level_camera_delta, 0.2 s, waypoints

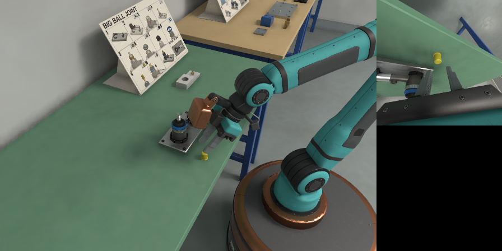R 56 628 642, -55 82 -14, 25 1 -97, 35. Camera 1506, 0 65 76, 100 -1 0

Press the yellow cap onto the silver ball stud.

R501505499499499499503
